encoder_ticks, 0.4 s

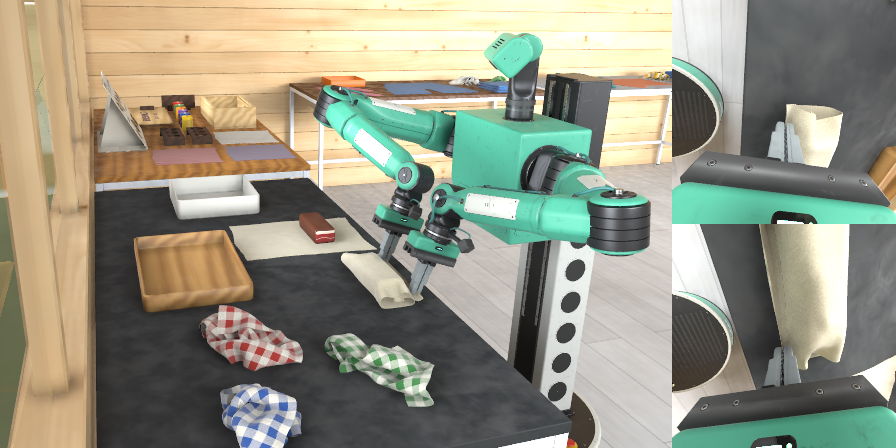R joints 105 5 -105 116 -101 79 23, 446 75 25, 34 0 -94, 94 -1 34, 2. L joints 105 66 -110 139 70 -75 -14, 452 261 24, 34 -2 -94, 94 -1 34, 2. Torso joints 494. Base. Camera 1087 1488 649, -32 -89 -33, -94 33 2
3247,2109,856,3366,900,2942,2305,2,3245,2795,800,3632,2844,1194,1884,2,494,0,0,2048

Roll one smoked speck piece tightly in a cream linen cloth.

3247,2109,856,3365,902,2942,2303,17,3245,2791,800,3632,2844,1186,1891,17,494,0,0,2048
